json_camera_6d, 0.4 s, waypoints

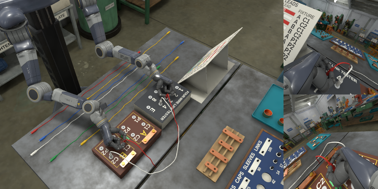R -72 225 1073, 88 40 26, -18 79 -58, 1, tips 19 36 106, 19 57 107, 6 45 63, -10 43 55, -22 42 51. L 134 18 1211, 7 99 -10, -100 7 -2, 1, tips 18 -35 107, 19 -56 108, 6 -45 63, -11 -44 55, -22 -42 51. Base. Camera 1058, -1 -62 -78
{"right": {"position": [-0.072, 0.225, 1.073], "rotation": [0.436, -0.465, -0.770, -0.184, 0.792, -0.582], "gripper": 0.001, "thumb": [0.019, 0.036, 0.106], "index": [0.019, 0.057, 0.107], "middle": [0.006, 0.045, 0.063], "ring": [-0.010, 0.043, 0.055], "little": [-0.022, 0.042, 0.051]}, "left": {"position": [0.134, 0.018, 1.211], "rotation": [0.013, -0.105, -0.994, -0.997, 0.068, -0.020], "gripper": 0.001, "thumb": [0.018, -0.035, 0.107], "index": [0.019, -0.056, 0.108], "middle": [0.006, -0.045, 0.063], "ring": [-0.011, -0.044, 0.055], "little": [-0.022, -0.042, 0.051]}, "base": [0.000, 0.000, 0.000]}

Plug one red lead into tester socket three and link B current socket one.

{"right": {"position": [-0.081, 0.227, 1.078], "rotation": [0.445, -0.457, -0.770, -0.184, 0.795, -0.578], "gripper": 0.000, "thumb": [0.019, 0.053, 0.096], "index": [0.022, 0.041, 0.095], "middle": [0.006, 0.045, 0.063], "ring": [-0.011, 0.043, 0.056], "little": [-0.021, 0.042, 0.050]}, "left": {"position": [0.134, 0.013, 1.221], "rotation": [0.062, -0.103, -0.993, -0.996, 0.056, -0.068], "gripper": 0.000, "thumb": [0.021, -0.053, 0.096], "index": [0.023, -0.039, 0.095], "middle": [0.006, -0.045, 0.063], "ring": [-0.010, -0.043, 0.055], "little": [-0.022, -0.042, 0.051]}, "base": [0.000, 0.000, 0.000]}
